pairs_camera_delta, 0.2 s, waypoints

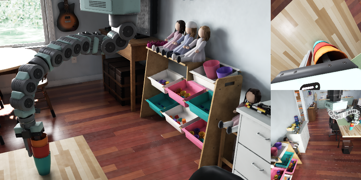R -446 282 1302, 10 93 36, 100 -8 -6, 34. Base. Camera 1632, -1 -93 -37

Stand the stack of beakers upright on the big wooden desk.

position x=-11 y=-111 z=-44 rotation rx=-0.1 ry=-0.1 rz=-0.1 grip=+16 | base forward=+0 left=+0 turn_left=+0.0
